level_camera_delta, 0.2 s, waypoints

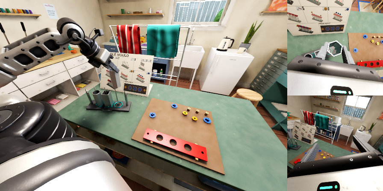R 354 2 74, -1 7 100, 91 -40 4, 110. L -153 191 466, 35 79 50, 83 -1 -56, 43. Base. Head 41 38. Camera 460, 0 61 79, 100 0 0

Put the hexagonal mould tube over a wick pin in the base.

R500500499 L488504504500500500491 B500500500 E495500
